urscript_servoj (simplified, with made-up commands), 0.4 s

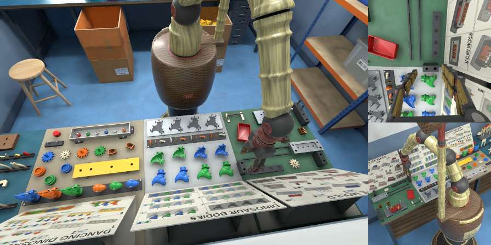R joints -17 32 31 80 1 37 104, 624 182 94, -2 0 -100, 100 5 -2, 72. Torso joints 278. Base. Camera 877 -135 800, -56 10 -83, 14 99 2
servoj([-0.2931, 0.5649, 0.5336, 1.4027, 0.0128, 0.6479, 1.8071])
rq_move(116)
set_torso([0.278])
set_base([0.000, 0.000, 0.0000])

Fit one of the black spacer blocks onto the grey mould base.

servoj([-0.2898, 0.5930, 0.5405, 1.3867, -0.0024, 0.6270, 1.8304])
